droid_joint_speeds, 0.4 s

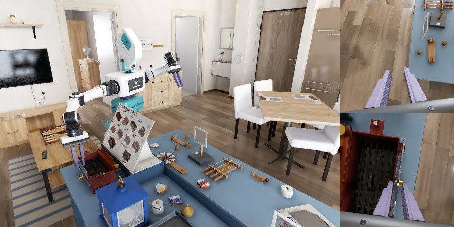R joints 89 86 -92 45 -86 80 -18, 334 -778 129, 13 -6 -99, -41 -91 0, 22. L joints 115 46 -77 112 -85 97 58, 471 174 381, 45 -7 -89, -15 -99 0, 34. Torso joints 390. Base. Camera 1249 -1424 780, -45 82 -34, 88 48 -1

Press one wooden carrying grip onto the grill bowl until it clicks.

[0.19, 0.02, 0.17, 0.03, -0.25, 0.26, 0.02, 0.83, 0.00, 0.00, 0.00, 0.00, 0.00, 0.00, 0.00, 0.74, 0.000, 0.000, 0.000, 0.000]
